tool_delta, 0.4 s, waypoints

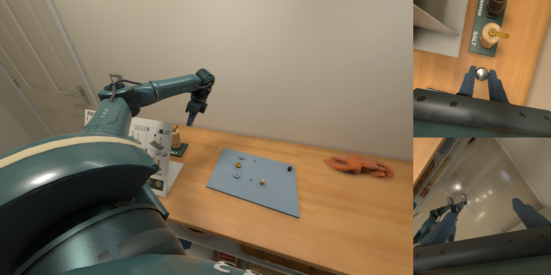R 636 187 -239, 0 100 0, 68 0 -73, 110. L -75 361 602, -33 94 9, 28 1 96, 24. Base. Head 47 37. Camera 1440, 0 60 80, 100 0 0

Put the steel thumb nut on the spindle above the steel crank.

R500500500 L648508529500500500493 B500500500 E500500
